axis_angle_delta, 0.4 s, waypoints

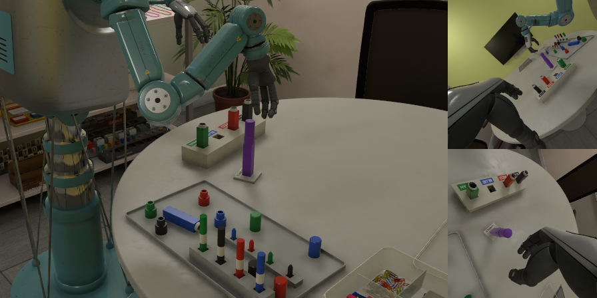R 246 -532 213, -37 -41 -83, 87 17 -47, 36, tips 15 21 124, 21 72 125, 4 72 125. L 479 -11 234, 1 -26 -97, -4 97 -26, 96, tips 15 12 123, 21 -106 124, 4 -106 125. Base. Camera -721 -1360 747, 64 63 -45, 71 -70 2

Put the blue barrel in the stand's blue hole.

right position: -13.9 -3.5 -3.2; rotation: 0.94 -0.16 -0.29 28.0; gripper: 3.5; thumb: -0.1 0.0 0.0; index: 0.0 -0.1 0.0; middle: 0.0 0.0 0.0
left position: 0.0 0.0 0.0
base: 0.0 0.0 0.0
